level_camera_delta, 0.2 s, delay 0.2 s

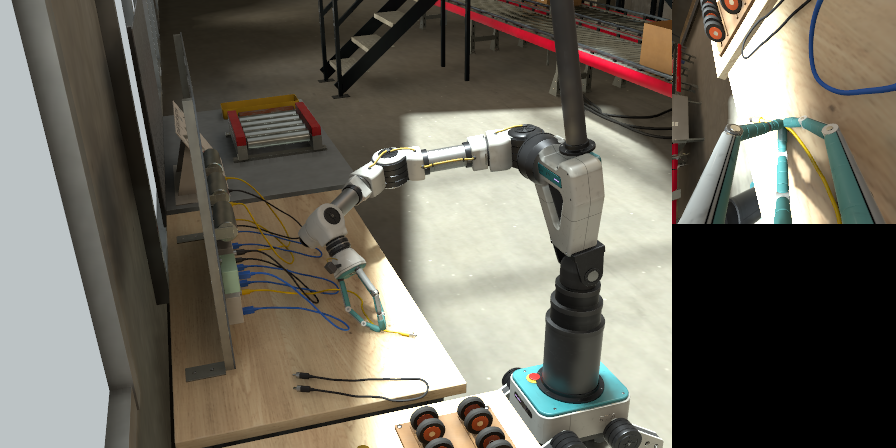R 41 974 1464, 41 72 -57, -42 70 58, 0, tips 0 -6 202, 6 1 201, -7 1 201. Base. Camera 986, -3 43 90, 100 7 0

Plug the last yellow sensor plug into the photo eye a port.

R500499502500502500511t500516493i482492492m517493492 B500500500
